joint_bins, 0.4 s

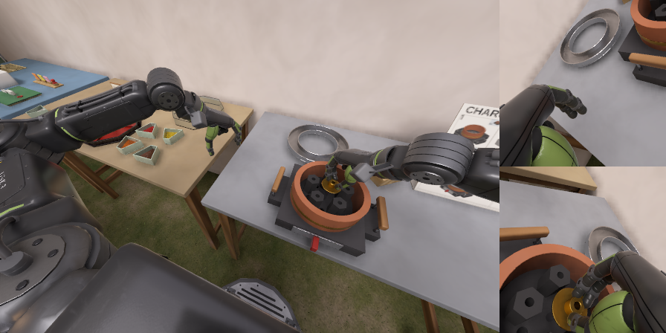R joints 106 46 -103 121 72 -53 46, 446 -81 139, 1 3 -100, 79 61 2, 13, tips 15 32 124, 23 62 125, 6 58 124, -10 43 56, -22 41 51. L joints 82 75 -68 123 85 -67 18, 428 257 170, 0 0 -100, -86 51 0, 78, tips 15 -1 124, 23 -92 125, 6 -96 125, -9 -40 66, -21 -39 59. Torso joints 398. Base. Head 23 48. Camera 94 32 515, 62 26 -74, 39 -92 0

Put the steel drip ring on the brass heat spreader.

135 129 133 131 134 122 128 0 128 124 129 128 131 129 128 130 129 128 128 128 128 128 128 136 73 106 94 98 132 149 186 128 126 128 129 129 128 128 131 128 128 128 128 128 128 128 126 128 128 128 128 128
